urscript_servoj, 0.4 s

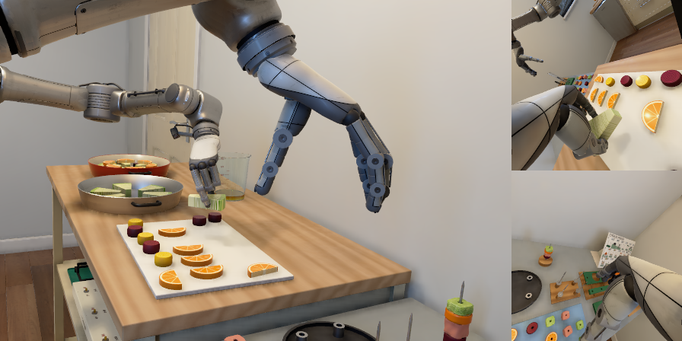R joints -5 95 25 89 -110 83 -139, 502 -663 272, 0 0 -100, 71 -71 0, 104, tips 9 -10 133, 25 112 135, 7 113 135, -11 113 131. L joints 76 29 -62 90 101 -64 -59, 627 -97 109, 23 -15 -96, 55 84 0, 24, tips 14 -23 134, 16 -78 135, 7 -48 68, -11 -45 61. Torso joints 715. Base. Camera 187 -1065 385, 49 85 -19, 87 -49 7
servoj([-0.0885, 1.6564, 0.4425, 1.5488, -1.9228, 1.4425, -2.4193]) # right
rq_move(0) # right
set_thumb([0.009, -0.010, 0.133]) # right
set_index([0.025, 0.112, 0.135]) # right
set_middle([0.007, 0.113, 0.135]) # right
set_ring([-0.011, 0.113, 0.131]) # right
servoj([1.3181, 0.5082, -1.0830, 1.5749, 1.7601, -1.1093, -1.0350]) # left
rq_move(196) # left
set_thumb([0.014, -0.023, 0.134]) # left
set_index([0.016, -0.078, 0.135]) # left
set_middle([0.007, -0.048, 0.068]) # left
set_ring([-0.011, -0.045, 0.061]) # left
set_torso([0.715])
set_base([0.000, 0.000, 0.0000])

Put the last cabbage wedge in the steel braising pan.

servoj([-0.0878, 1.6574, 0.4421, 1.5476, -1.9224, 1.4429, -2.4201]) # right
servoj([1.2428, 0.6747, -0.9956, 1.6317, 1.9731, -1.3605, -1.4200]) # left
rq_move(233) # left
set_thumb([0.014, -0.033, 0.132]) # left
set_index([0.017, -0.068, 0.133]) # left
set_ring([-0.012, -0.046, 0.060]) # left
